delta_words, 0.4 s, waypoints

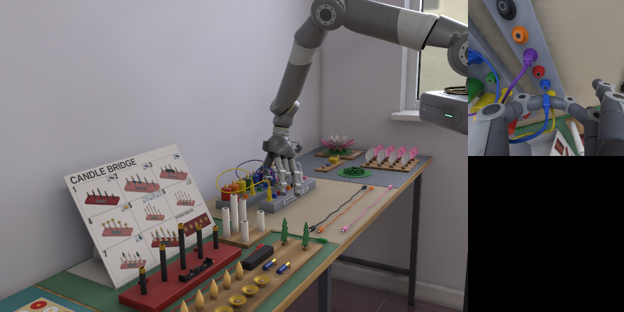R 119 490 1590, -17 97 -17, 52 -6 -85, 5, tips 0 -15 157, 30 95 176, 0 13 159, -30 95 176. Base. Camera 570, -1 23 97, 100 4 0

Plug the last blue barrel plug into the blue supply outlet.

R right 1 down 5 away 1 tipaway 0 close 5t500518488i500500500m500470479r500500500
